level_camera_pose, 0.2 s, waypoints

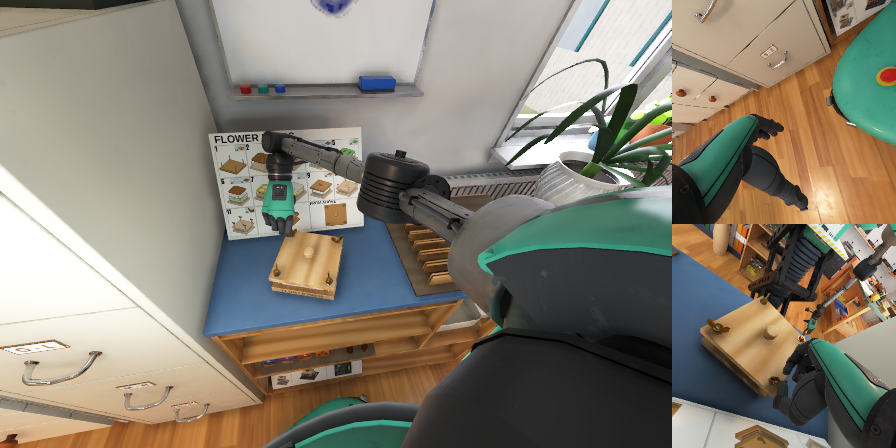R -110 482 448, -1 100 6, 3 6 -100, 3, tips 18 34 107, 18 61 108, 6 43 75, -10 40 66, -21 39 60. L -328 911 -266, 2 92 -39, 52 -34 -78, 96, tips 15 12 123, 21 -106 124, 4 -106 125, -13 -107 122, -28 -104 102. Base. Head -33 43. Camera 1367, 2 72 70, 100 -3 0
R472621362499600506503506400003t500500500i500500500m500500500r500500500l500500500 L418728184502592461552466422096t500500500i500500500m500500500r500500500l500500500 B500500500 E500500

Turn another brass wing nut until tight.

R472622362499600506503506400003m499500499r500500499
